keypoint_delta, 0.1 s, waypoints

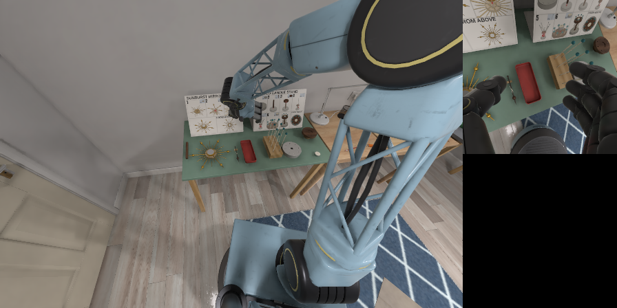R 96 522 665, 30 78 54, 95 -23 -20, 92, tips 0 -64 176, 30 51 178, 0 51 178, -30 51 178. Base. Camera 1666, 1 79 61, 100 -2 0

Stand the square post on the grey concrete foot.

R471516508508503488484510498t500508500i500492500m500492500r500492500 B500500500
